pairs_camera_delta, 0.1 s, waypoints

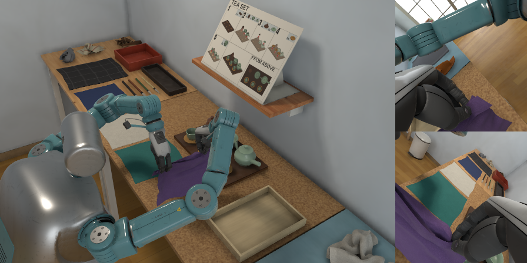R 22 73 1398, -1 81 58, -53 -50 68, 0, tips 13 42 122, 20 55 125, 4 57 124. L -128 126 1323, -2 80 60, -54 -51 67, 0, tips 17 -46 121, 20 -60 125, 3 -56 125. Base. Camera 1098, 1 -81 -59

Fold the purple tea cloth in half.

R: position x=+22 y=+30 z=-21 rotation rx=-0.1 ry=+0.0 rz=+0.0 thumb thumb_x=+5 thumb_y=+19 thumb_z=-9 index index_x=+0 index_y=-16 index_z=-7 middle middle_x=+0 middle_y=-4 middle_z=-2 | L: position x=+21 y=+30 z=-21 rotation rx=-0.1 ry=+0.5 rz=+0.3 thumb thumb_x=+1 thumb_y=-15 thumb_z=-7 index index_x=+0 index_y=+17 index_z=-7 middle middle_x=+1 middle_y=+7 middle_z=-4 | base forward=+0 left=+0 turn_left=+0.0
